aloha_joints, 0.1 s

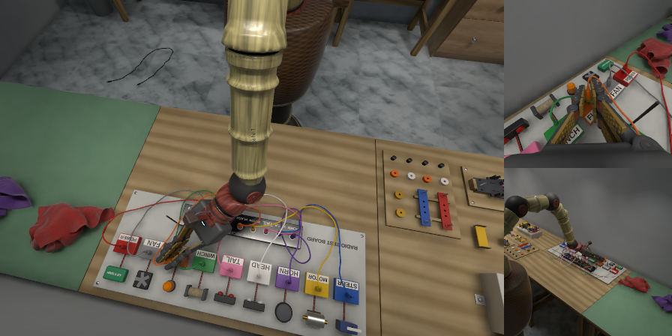R joints -2 52 30 74 -121 46 -23, 819 -145 66, 64 -60 -49, -68 -73 0, 11. Torso joints 285. Base. Camera 817 70 680, -41 -9 -91, -18 98 -1
[-0.033, 0.901, 0.525, 1.297, -2.109, 0.801, -0.407, 0.08, 0.285, 0.000, 0.000, 0.000]

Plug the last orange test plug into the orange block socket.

[-0.044, 0.896, 0.532, 1.310, -2.102, 0.806, -0.404, 0.04, 0.284, 0.000, 0.000, 0.000]
